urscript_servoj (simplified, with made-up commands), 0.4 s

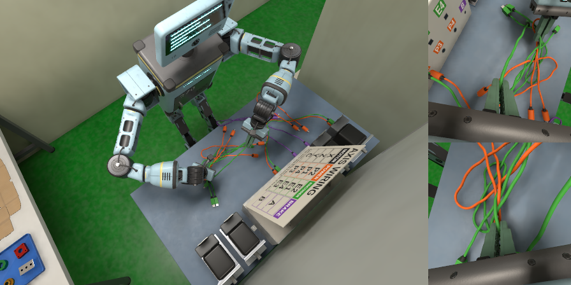R joints 96 55 -89 105 104 -70 -70, 434 -202 53, -20 43 -88, 91 41 0, 5. L joints 115 27 -92 100 94 -61 -6, 503 -1 172, 10 -46 -88, -98 -21 0, 4. Torso joints 439. Base. Camera 807 -381 1198, -37 23 -90, 64 76 -7
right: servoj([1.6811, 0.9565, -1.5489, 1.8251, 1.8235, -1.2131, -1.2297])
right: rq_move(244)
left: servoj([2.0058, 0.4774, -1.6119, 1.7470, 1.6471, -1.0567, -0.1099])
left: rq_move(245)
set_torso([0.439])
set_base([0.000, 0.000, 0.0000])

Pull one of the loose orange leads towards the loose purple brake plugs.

right: servoj([1.6811, 0.9567, -1.5496, 1.8251, 1.8226, -1.2142, -1.2287])
right: rq_move(254)
left: servoj([2.0176, 0.4983, -1.5979, 1.7547, 1.6661, -1.0766, -0.1233])
left: rq_move(255)
set_base([0.000, 0.000, -0.0001])
